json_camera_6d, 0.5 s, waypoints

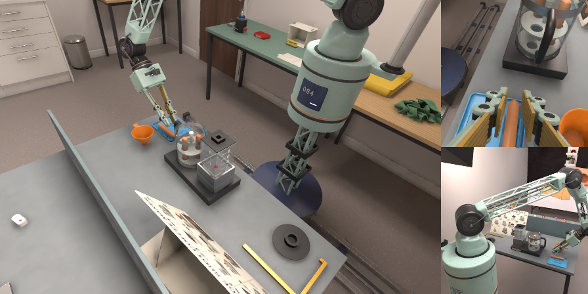R -229 -122 1105, 42 88 20, -69 46 -56, 25. Camera 767, 7 -73 -68
{"arm": {"position": [-0.229, -0.122, 1.105], "rotation": [0.589, -0.098, -0.802, -0.687, 0.461, -0.561], "gripper": 0.025}}

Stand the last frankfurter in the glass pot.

{"arm": {"position": [-0.226, -0.074, 1.136], "rotation": [0.595, -0.081, -0.799, -0.693, 0.452, -0.562], "gripper": 0.025}}
